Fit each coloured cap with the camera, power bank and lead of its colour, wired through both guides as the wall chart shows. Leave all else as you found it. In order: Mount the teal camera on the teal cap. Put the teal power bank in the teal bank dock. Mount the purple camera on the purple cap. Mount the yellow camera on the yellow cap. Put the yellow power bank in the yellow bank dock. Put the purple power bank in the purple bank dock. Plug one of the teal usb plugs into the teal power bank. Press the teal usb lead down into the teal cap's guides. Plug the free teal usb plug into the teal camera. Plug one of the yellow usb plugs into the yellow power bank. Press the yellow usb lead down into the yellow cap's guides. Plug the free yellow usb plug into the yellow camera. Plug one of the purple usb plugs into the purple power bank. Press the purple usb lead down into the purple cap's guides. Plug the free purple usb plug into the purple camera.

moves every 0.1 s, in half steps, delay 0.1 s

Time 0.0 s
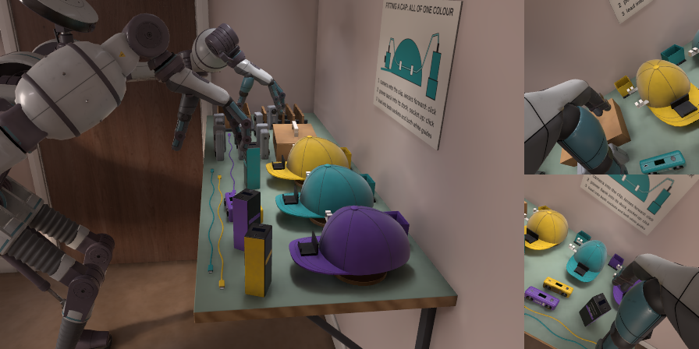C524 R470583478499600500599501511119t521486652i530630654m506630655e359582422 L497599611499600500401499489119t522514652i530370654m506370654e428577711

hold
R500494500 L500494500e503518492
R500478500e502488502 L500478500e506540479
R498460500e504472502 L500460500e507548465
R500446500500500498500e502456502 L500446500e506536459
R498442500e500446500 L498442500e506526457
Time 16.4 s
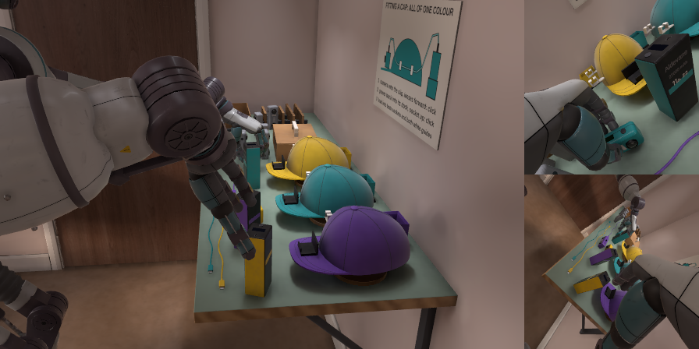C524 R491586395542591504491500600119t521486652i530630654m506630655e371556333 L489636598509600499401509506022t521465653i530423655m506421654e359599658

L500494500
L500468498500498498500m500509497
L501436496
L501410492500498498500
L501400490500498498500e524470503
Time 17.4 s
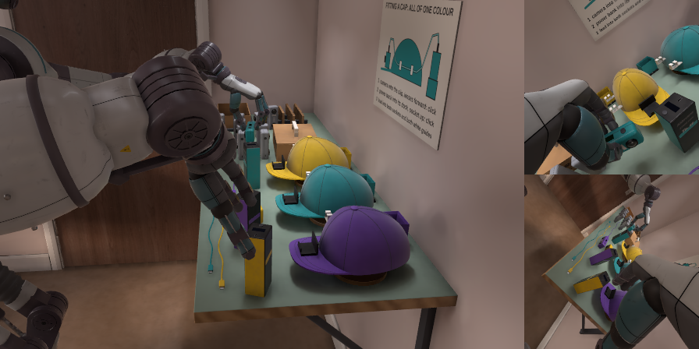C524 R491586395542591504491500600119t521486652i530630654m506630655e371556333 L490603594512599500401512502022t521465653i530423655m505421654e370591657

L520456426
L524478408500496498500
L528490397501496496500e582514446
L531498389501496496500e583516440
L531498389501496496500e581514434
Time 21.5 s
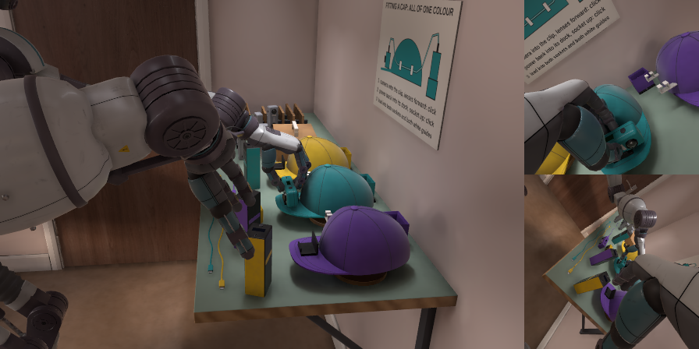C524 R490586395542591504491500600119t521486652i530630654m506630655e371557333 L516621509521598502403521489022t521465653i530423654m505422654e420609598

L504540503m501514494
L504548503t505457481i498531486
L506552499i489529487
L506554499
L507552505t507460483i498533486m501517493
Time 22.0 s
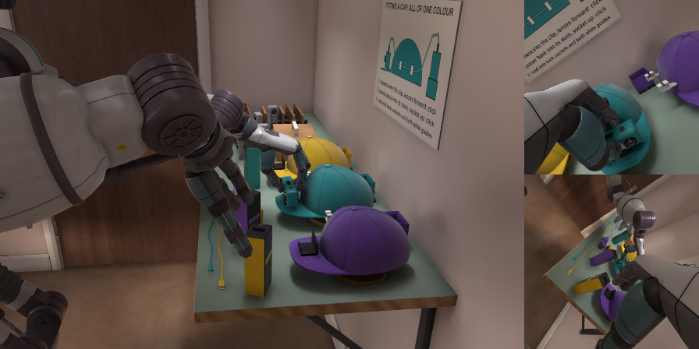C524 R489586394542590504491500600119t521486652i530630654m506630655e371557333 L516622508522598501403522489021t518461651i527420655m505419655e419610598

hold
hold
hold
Li487531487
L504532499t501479494i490517495m500509497e493504507
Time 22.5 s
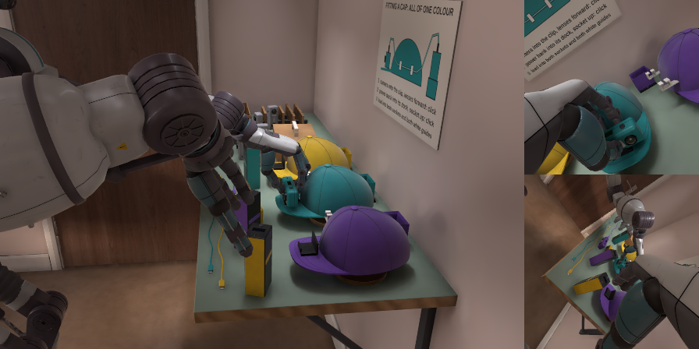C524 R490586395542590504491500600119t521486652i530630654m506630655e371557334 L516623510522598502403522488021t524461651i542421655m507419655e419611598

L502508502500502500500t501500500i502501500m500501500e499494506
L501496506t503502501i506501500m501501500
L501496504i504500499m501500499
L500496502t501500499i502500499m500499499
Lt501500499i501500499m500498499
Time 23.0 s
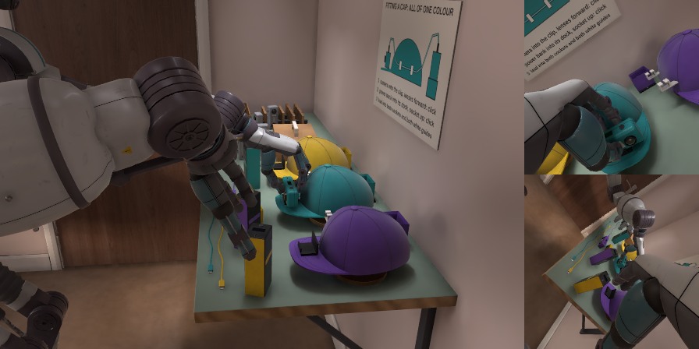C524 R491587395542591504491500600119t521486652i530630654m506630655e371557333 L516622509521598501403521488025t523464652i541419656m507418655e419610599

Lt500503500i498497500m500496500
L500496500i497497500
L500474500i497497500m500497500
L500448502t500500501i500499500
L495436505502502498500i498499500m499500500
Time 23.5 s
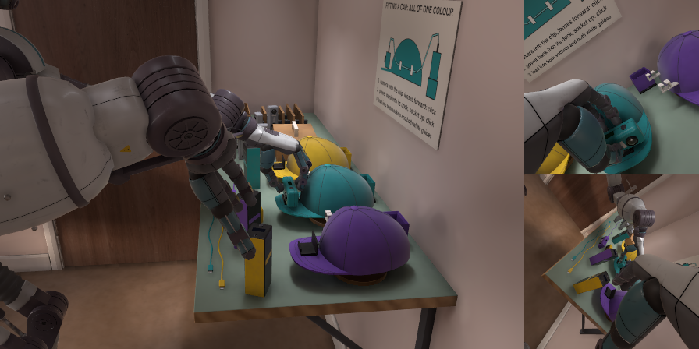C524 R491586395542591504491500600119t521486652i530630654m506630655e371557333 L516619510522598501403522489032t523467652i539415655m507414655e420607599

L490442511504508499500t499503501i495497500m499499500e510466515
L487452518508516497500t499508501i493494500m499496500
L484458528512522498500t499511501i495491500m500492500
L477466537514528498500t499512501i496490500m500490500
L474468543517532496500t499512500i497489499m500489500
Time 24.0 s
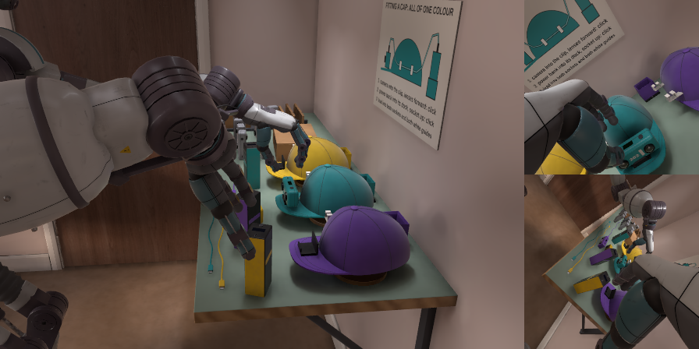C524 R491586395542591504491500600119t521486652i530630654m506630655e371557333 L513606514524597505403524502047t522475653i532407655m506408655e420600607

L472474547517536496500t500512500i498489499m500489500
L472476547517536496500t500512500i499489500m500489500
L472476547517536496500t500511500i500491500m500490500e462468572
L470476544517536494500
L472480547517536494500
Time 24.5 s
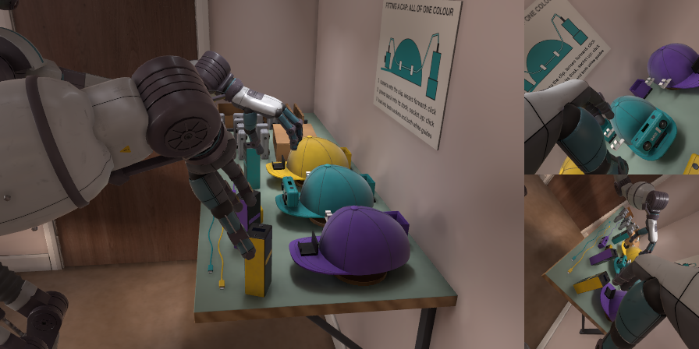C524 R491586395542591504491500600119t521486652i530630654m506630655e371557333 L506599526531594512410526534080t521492654i530391655m506392655e411593624

L469486548517536496500
L471492551517536496500
L469496552517536496500
L469504552519536496500
L469508552519536496500
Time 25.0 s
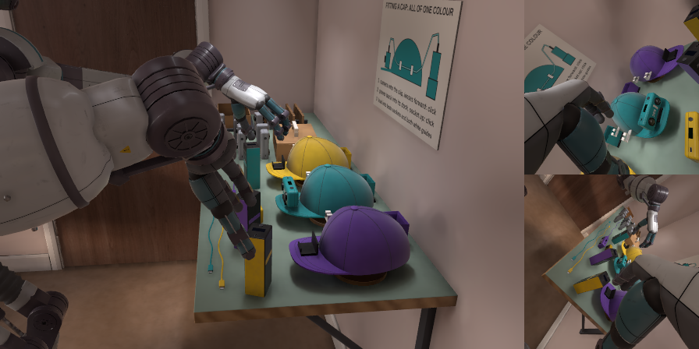C524 R491586395542591504491500600119t521486652i530630654m506630655e371557333 L499596538540590515427522564084t521494653i530390655m506390655e398588640

L471514551517536496500
L471518551517536496500e441476551
L471520551517534496500e441474547
L471522551517534496500
L471522551517536496500
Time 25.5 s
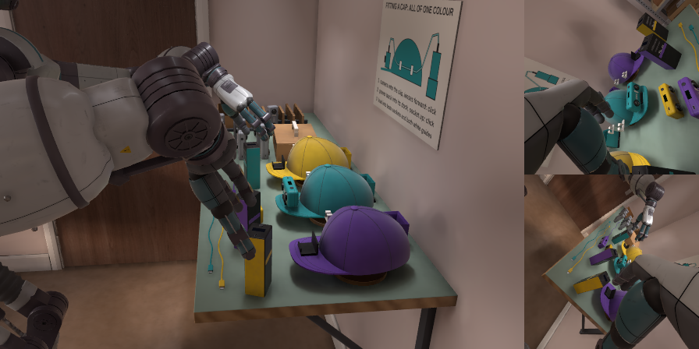C524 R491586395542591504491500600119t521486652i530630654m506630655e371557333 L492599551549586515451513586084t521494653i530390655m506390655e384582652

L471524549519536496500
L474518545516532498500
L479516538512526498500
L486512528508518499500
L489510519506512499500
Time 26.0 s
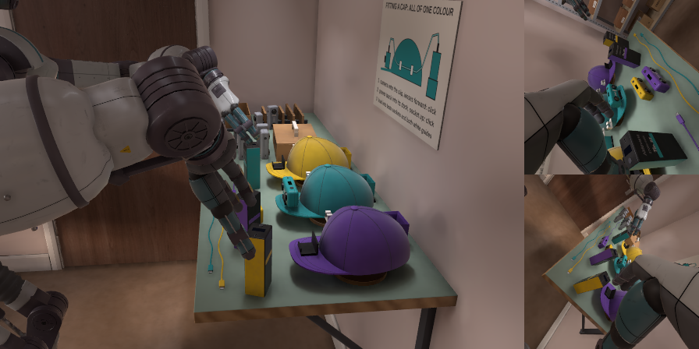C524 R491586395542591504491500600119t521486652i530630654m506630655e371557333 L486604562556582511477503597084t521494653i530390655m506390655e373579659

L495504509504506501500
hold
hold
hold
L506524501t500497500i500503500m500503500
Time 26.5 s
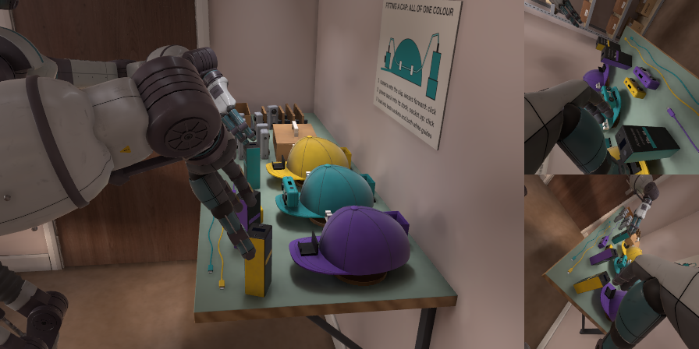C524 R491586395542591504491500600119t521486652i530630654m506630655e371557333 L485604563556582511480500598084t521494653i530390655m506390655e372579659

L512546504t500491500i500506500
L514560504502500502500t500499500i500501500m500501500
L514550502t500497500i500503500m500502500
L512540502t500502500i500499500m500501500
L508528501
